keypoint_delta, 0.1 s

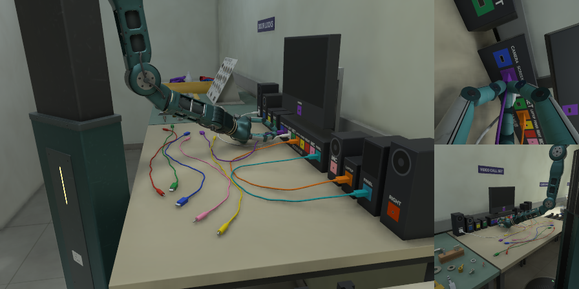R 193 315 1113, 98 15 16, 22 -65 -73, 2, tips 0 -10 154, 8 5 153, -7 4 151. Base. Camera 1210, -1 30 95, 100 3 0

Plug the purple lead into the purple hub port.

R497500500500498497498504503t500505495i499499498m505497501 B500500500
